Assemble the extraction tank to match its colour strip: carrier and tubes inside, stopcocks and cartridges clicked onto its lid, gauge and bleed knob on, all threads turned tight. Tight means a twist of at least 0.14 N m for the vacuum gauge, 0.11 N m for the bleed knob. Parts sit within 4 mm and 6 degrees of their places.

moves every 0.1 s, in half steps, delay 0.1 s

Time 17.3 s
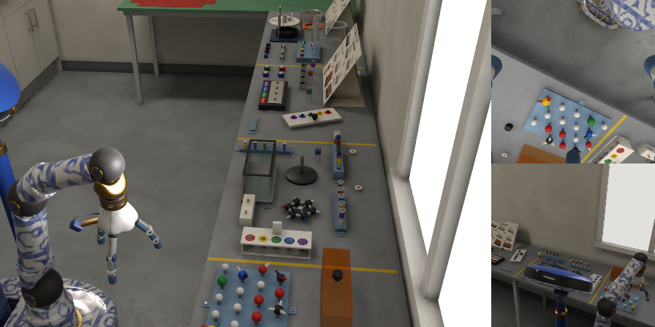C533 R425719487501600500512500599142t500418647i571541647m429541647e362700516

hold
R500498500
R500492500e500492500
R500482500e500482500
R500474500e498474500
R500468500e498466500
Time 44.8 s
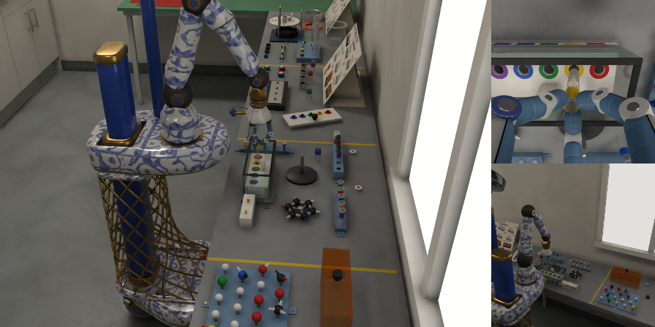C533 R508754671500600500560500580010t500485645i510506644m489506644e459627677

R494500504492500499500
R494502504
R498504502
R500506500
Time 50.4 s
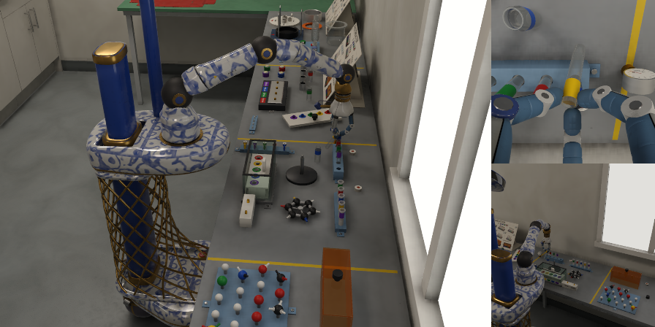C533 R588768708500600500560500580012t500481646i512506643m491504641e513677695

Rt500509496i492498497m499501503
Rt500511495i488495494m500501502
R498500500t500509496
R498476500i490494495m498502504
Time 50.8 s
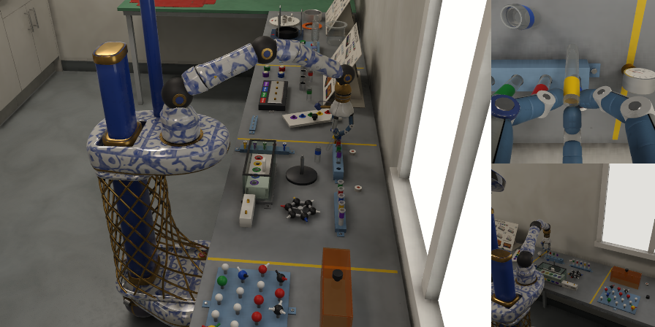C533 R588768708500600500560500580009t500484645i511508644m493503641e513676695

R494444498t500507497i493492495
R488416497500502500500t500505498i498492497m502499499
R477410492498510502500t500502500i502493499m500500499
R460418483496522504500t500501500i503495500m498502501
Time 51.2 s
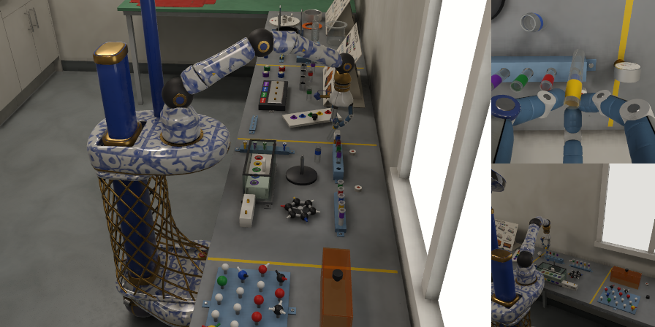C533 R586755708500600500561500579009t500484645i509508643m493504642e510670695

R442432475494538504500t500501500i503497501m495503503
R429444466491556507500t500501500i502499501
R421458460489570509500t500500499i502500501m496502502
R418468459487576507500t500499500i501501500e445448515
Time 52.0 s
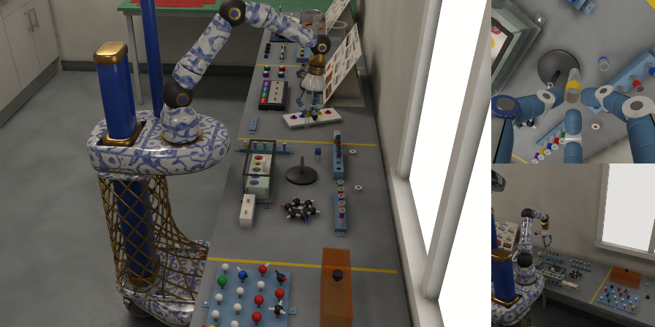C533 R554736693489599490599511498017t500482646i514508646m487508646e487643697

R412484455478578502500t500501500i499499500
R412484455476576500500
R414484455474578498500t500500501i500500501m499501501
R414484457474576498500
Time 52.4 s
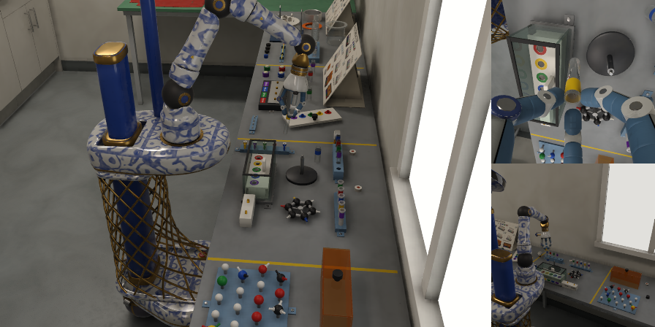C533 R532732682480596482576504435016t500483646i514508646m487507645e472634696

R412490455474572496500i500499500
R414496455474566496500i499499500
R420514458478552498500
R431538466484536497500
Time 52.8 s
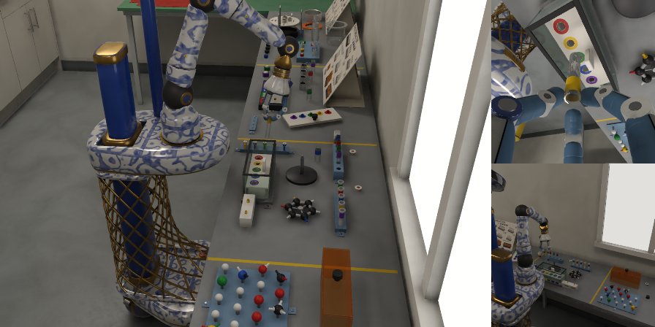C533 R515731673474594478541490409017t500482647i514508646m487508646e464630693

R452552476490520499500m500499500
R479554488496508500500t500501499
R496554498
R500554500e537520533
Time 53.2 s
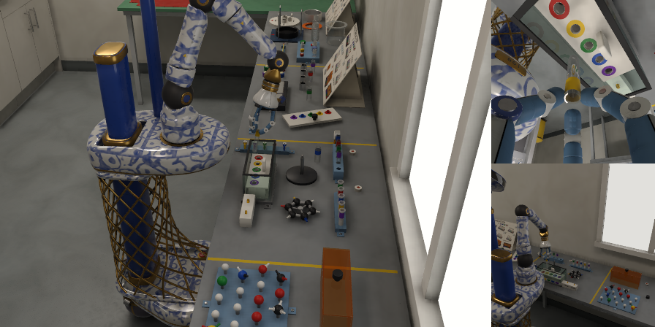C533 R507742669471593476529484405016t500483646i514508647m487507646e463630693

R500550500500500500500t500501500
R500544500
R500530500
R500514500
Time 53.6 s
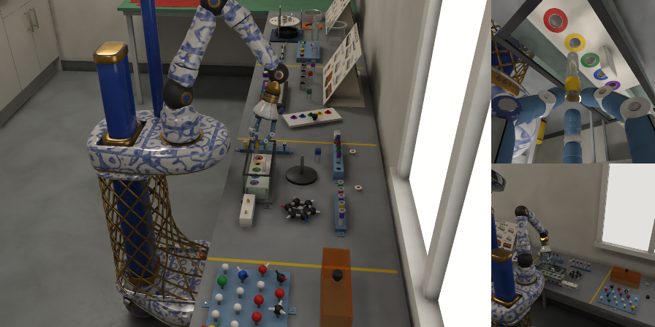C533 R507753669471592476529484406016t500483646i514508647m487507646e472635700

hold
hold
hold
R498500498507492491500
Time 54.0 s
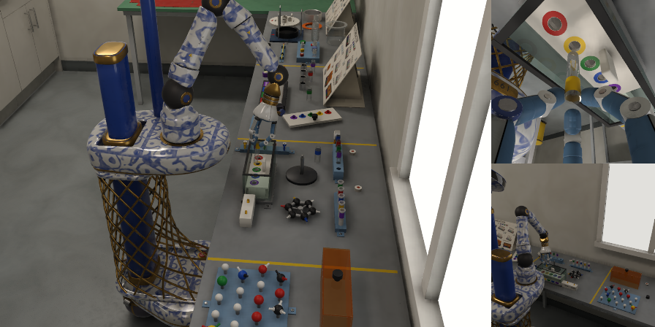C533 R507753669471593476528484405016t500483646i514508647m487507646e473635700

R496502496513486483500
R494504497512484481500
R496504498511484485500
R498502498507490491500
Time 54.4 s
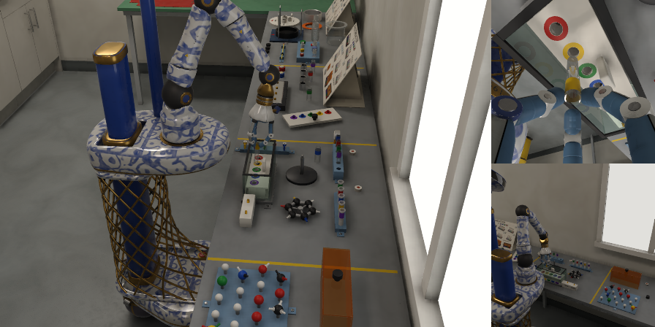C533 R506754669484597481536488408016t500483646i514508647m487507646e467632695

hold
hold
hold
R500496500
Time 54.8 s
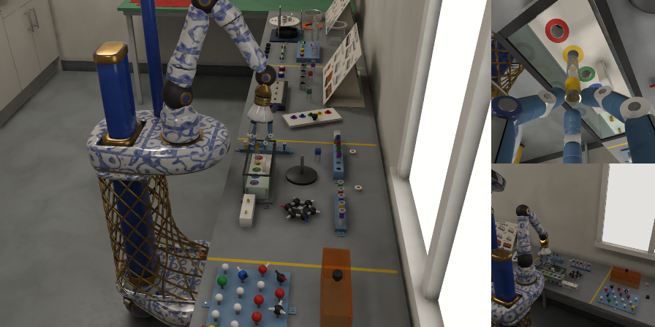C533 R506755669487598483539489408016t500483646i514508647m487507646e465630692

R500492500502500500500
R498494498506498496500
R498500498509498491500
R498502498507498493500
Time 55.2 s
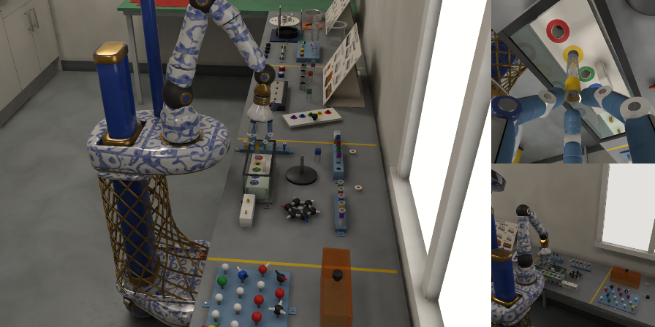C533 R506754669490598485539490408016t500483646i514508647m487507646e463629691

R500502500
R500504500
R500508500
R500510500
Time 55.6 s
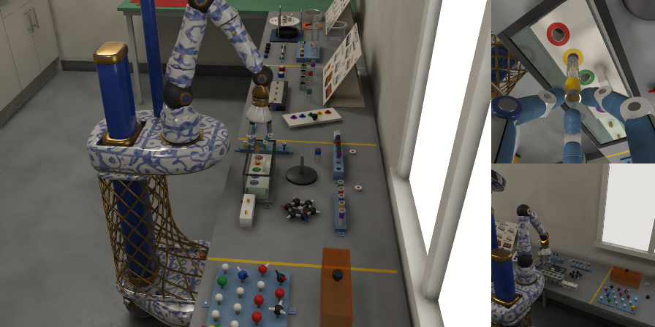C533 R506755668492599487539492408016t500483646i514508647m487507646e462629689

R500510500
R500512500
R500514500
hold
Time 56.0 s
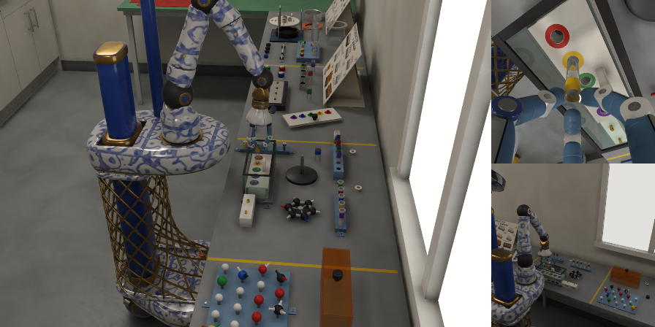C533 R506758669491599487539492408016t500483646i514508647m487507646e466630691

hold
R498500498
hold
hold
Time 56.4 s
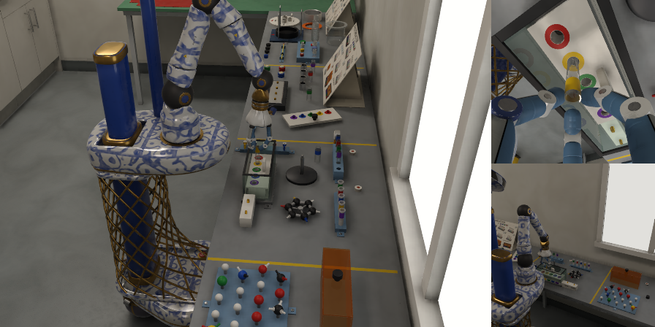C533 R506758668492599487540492409016t500483646i514508647m487507646e466630691

R500508500
R498518498
R498522498
R500522500
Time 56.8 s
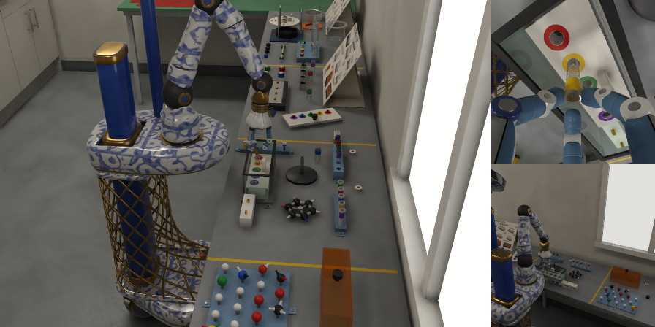C533 R506761668491599487539492408016t500483646i514508647m487507646e468631691

R500520500
R500516500
R500512500
R500508500
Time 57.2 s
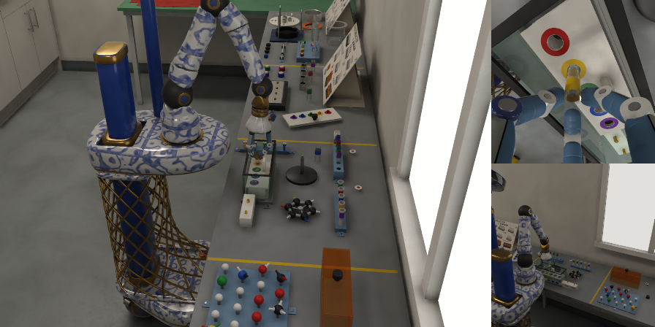C533 R506765668491599487540492409016t500483646i514508647m487507646e473634693

R500504500
hold
hold
R500502500
R502504500
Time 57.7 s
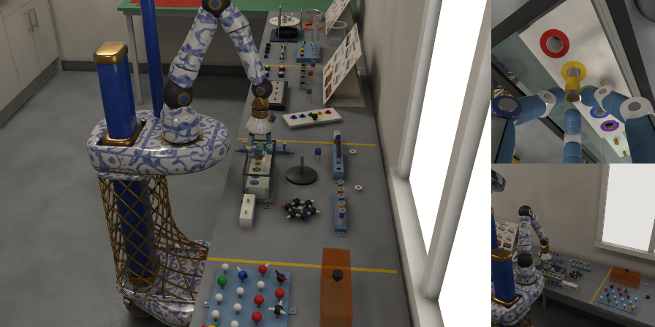C533 R506766668492599487540492409016t500483646i514508647m487507646e473634693

Rt500499500i501500500
R500500500t500498500i501501500m499501500
Rt500497500i502501500m498501500
Rt500497500i503502500m497502500
